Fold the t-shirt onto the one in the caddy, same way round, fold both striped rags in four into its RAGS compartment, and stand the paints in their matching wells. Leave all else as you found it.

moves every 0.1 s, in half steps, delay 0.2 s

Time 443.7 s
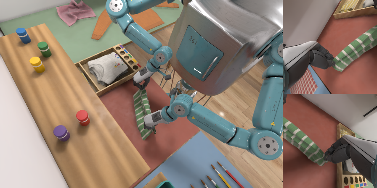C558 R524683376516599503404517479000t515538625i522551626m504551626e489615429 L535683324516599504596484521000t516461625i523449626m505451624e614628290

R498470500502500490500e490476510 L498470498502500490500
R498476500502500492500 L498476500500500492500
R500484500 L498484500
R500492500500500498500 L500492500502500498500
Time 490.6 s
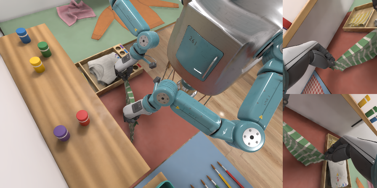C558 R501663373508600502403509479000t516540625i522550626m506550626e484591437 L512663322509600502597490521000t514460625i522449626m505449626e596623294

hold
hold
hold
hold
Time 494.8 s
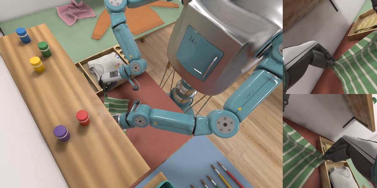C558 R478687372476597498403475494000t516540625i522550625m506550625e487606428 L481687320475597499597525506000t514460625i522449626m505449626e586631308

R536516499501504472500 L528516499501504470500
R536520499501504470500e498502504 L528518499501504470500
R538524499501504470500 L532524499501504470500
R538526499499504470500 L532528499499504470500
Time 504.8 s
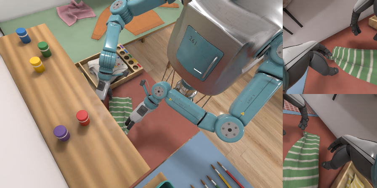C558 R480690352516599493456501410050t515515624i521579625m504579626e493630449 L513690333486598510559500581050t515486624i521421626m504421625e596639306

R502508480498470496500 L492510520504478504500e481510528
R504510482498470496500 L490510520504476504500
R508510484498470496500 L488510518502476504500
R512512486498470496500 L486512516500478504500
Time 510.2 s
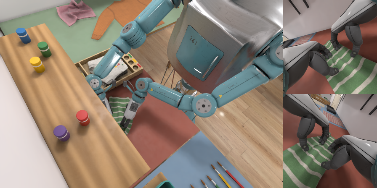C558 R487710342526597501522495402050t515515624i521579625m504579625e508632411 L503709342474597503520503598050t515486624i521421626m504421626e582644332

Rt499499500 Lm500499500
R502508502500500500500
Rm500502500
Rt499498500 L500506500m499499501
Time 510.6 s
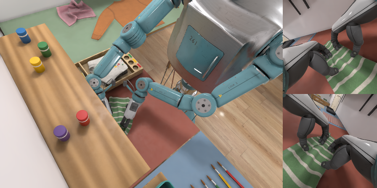C558 R487710342526596499522493403050t516515624i521579625m503580626e508632411 L503709342474596502520504598050t515486624i521421626m504421625e582644332

Rm501502500
hold
Rm501501500
Rt499504500i500495500m500495500 Lt500495500i500505500m500505500
hold
Ri500495500m500494499 Lt500495500i500506500
Rt499504500i500495500m500494500 L502508500t500496500i500506500m500505500
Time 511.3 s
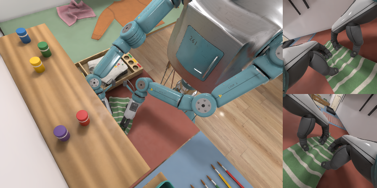C558 R487710342526597499522494403050t516515624i521579625m504581626e508632411 L503709342474596502520504598049t515485624i521422626m504421625e582644332

Rt499504500i500495500m500495500 Lt500496500i500506500
Ri500495500m500495500 Lt500496500i500506500m500504501
Rt499504500i500495500m500495500 Lt500496500i500506500m500504501
Rt499504500i500495500m500495500 Lt499496500i500506500m500504501
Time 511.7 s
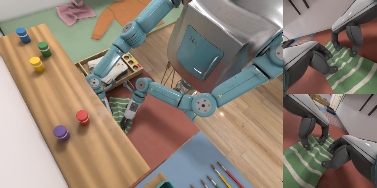C558 R487710342526597499522494403040t516518624i521572625m504574625e507632411 L503709342474596502520504598037t516480624i521430626m504427625e582644332

R502508502t499504500i500495500m500495500 L500510500t499496500i500506500m500504500
Rt499504500i500495500m500495500 Lt500496500i500507500m500505500
Rt499505500i500495500m500495500 L502508500t500495500i500507500
Ri500494500m500495500 Lt500495500i500507500m500504501
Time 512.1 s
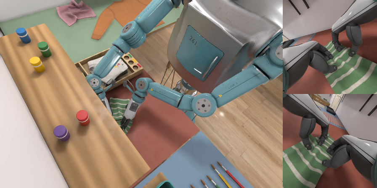C558 R487710342526597499522493403031t516521624i521566626m505568625e508632411 L503710342474596502520504598027t515476624i521437626m504431625e582644332

R500510502t499505500i500494500m500495500 Lt500495500i500507500m500504501
R500508502t499505500i500494500m499496500 Lt500495500i500508499m500504501
Rt499505500i500494500m499496500 Lt500494499i500508498m500504500
Rt499505500i500494500m500496501 Lt500494500i500507498m500504500
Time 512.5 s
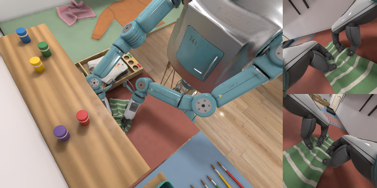C558 R487710342526596499522493403020t516526624i521559626m505563625e508632410 L503709342474596502520503598016t516471625i521444626m504436625e582644332

Rt499505500i500493500m500496501 Lm500504500
Rt499506500i500493499m500496501 Lt499494500m499504501
Rt499507500i500493498m500501500 Lt499492499m499499500
Rt499507500 Lt500492498i499503499m500501500
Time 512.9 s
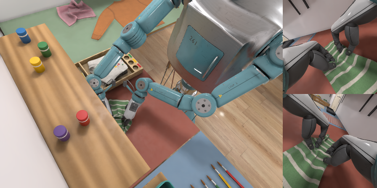C558 R487710342526596499522493403011t516530625i521553626m504558625e508632410 L502709342474596502520504598008t516468625i521451625m505439625e582644332

R498510506t499508499m500502500 Lt501481494i498511496m500506498
Rt500508497i499495498m500498499 Lt502472488i498518492m500510497
Rt501519493i498488495m500493498 Lt503469486i498520490m500510496
R500508504t502528488i497481491m500490497 Lt503469486i498521490m501508497
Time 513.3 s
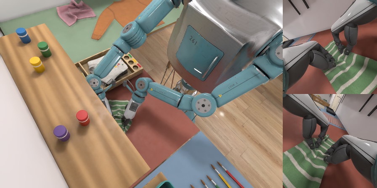C558 R487710342526596499522493403005t516534626i522550626m505559625e508632410 L502709342473596502520503598005t516465625i521450625m504440625e582644332

Rt503531486i497479489m500490496 L504508498500500498500
Ri497479490
Rm500493497 Lt502468486
R498508504 L502510498
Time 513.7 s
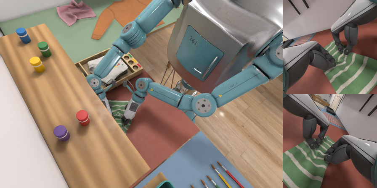C558 R487710342526596499522493403001t516536625i522550625m504554624e508633411 L502710342474596502520503598001t516464625i522451625m505446623e582644332

hold
hold
L502508500m500506498
hold
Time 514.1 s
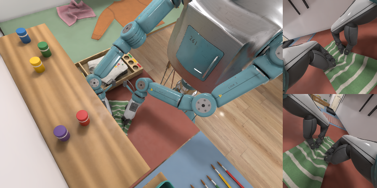C558 R487710342526596499522493403001t516536625i521549625m504553624e508632411 L502710342474596502521503598000t516464625i522451625m505446623e582644332

hold
Lm500506497
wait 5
Lt502468486
hold
L504510498
R498508504
hold
hold
R498498504 L504500498
R498488504502502500500 L504492498
R498474502502502500500 L502478498498500498500
R498462502502502500500 L502464500496500500500
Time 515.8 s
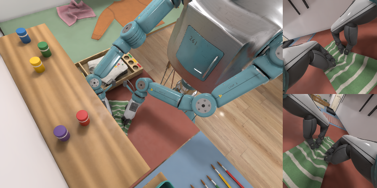C558 R487710342526596499522493403000t516536625i521549625m504553624e507633413 L503709342474596502521503598000t517464625i522451625m505447623e582644332

R500456506498504500500 L506456504494502502500
R502452512494508498500 L510452508492502502500
R506452518492508498500i497479489 L512452512492504500500
R506450522492508498500 L514452516492504500500e496490486
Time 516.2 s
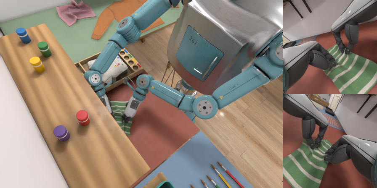C558 R487702343526596499520494402000t516536625i521550625m504552623e502634422 L503703342473596500521506598000t517463625i522451625m505448623e582643329

R506452522494508498500 L516454516494506500500e496488484
R506454522494510498500 L516454514494508500500
R506454524496510500500i496478489 L514456516496508500500
R507452526496510500500e481480554 L512456518496508500500
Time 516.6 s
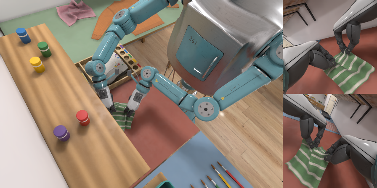C558 R489692346527596493514489402000t516537624i522550626m504552623e497634437 L506692345472596496524511596000t516463625i522450625m505448623e582642326

R507454526496510500500 L510456518496510500500
R507454526496512500500 L510456518496512500500
R505454526498514500500 L508456516498516500500
R503454526498518500500 L504456512498518500500e496480478
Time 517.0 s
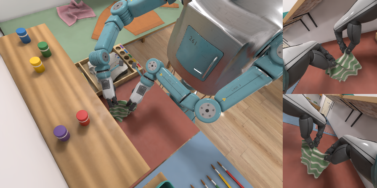C558 R491682351526596488506486401000t516537624i522551626m504552623e494631449 L508682349471596495531514594000t516463625i522450625m505448623e581640323

R500456524496520500500 L502460510498518500500e494478478
R498462522498518498500 L500464510498518500500
R498470518498514498500 L500472508498516500500
R496478512498510500500 L500480504500510500500
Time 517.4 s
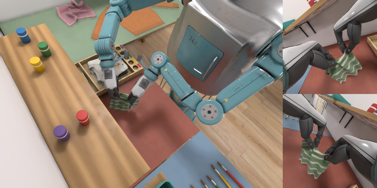C558 R493673356524595483494484402000t516537624i522551626m504552623e492627459 L509673352470595497542516589000t516463625i522450625m505448623e580636320

R496488508 L500490502500506500500
hold
hold
hold
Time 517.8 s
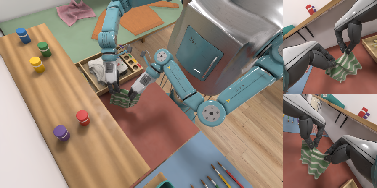C558 R493668359524595480487483402000t516537624i522551626m504552623e492625464 L509668353470595498549517586000t516463625i522450625m505448623e580634318

hold
hold
hold
hold
